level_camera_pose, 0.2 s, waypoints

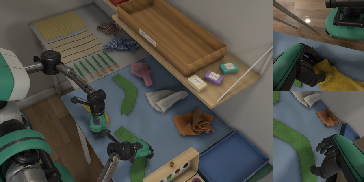R 15 1008 531, 0 100 0, 75 0 66, 42, tips 15 18 124, 21 75 125, 4 76 125, -13 76 122, -27 78 109. L -176 1066 721, 6 88 48, 11 -48 87, 33, tips 15 -24 124, 21 -72 125, 4 -73 125, -13 -70 122, -28 -73 109. Base. Camera 1092, 1 75 67, 100 -1 0
R504752383500600500575500566042t500500500i500500500m500500500r500500500l500500500 L456767430506588548511452587033t500500500i500500500m500500500r500500500l500500500 B500500500

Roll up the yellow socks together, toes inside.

Rt500501500 L456767430507584554510446584010t501484497i500509499m500506499r500504500l501504500
